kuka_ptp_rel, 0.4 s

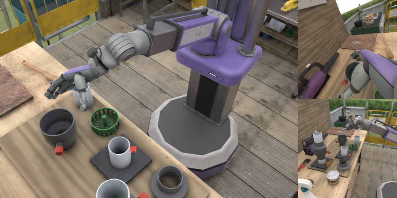R joints -1 111 129 -27 -61 108, 808 -52 1142, 80 24 -55, 17 -97 -19, 93, tips 15 -25 115, 21 118 110, 4 119 114, -13 119 111, -29 115 88. Torso joints 546. Base. Camera 1076 483 1779, -51 -42 -75, -63 77 0

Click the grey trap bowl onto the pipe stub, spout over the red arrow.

PTP_REL {A1 -2.14, A2 -0.84, A3 40.5, A4 -8.91, A5 -14.00, A6 8.57}
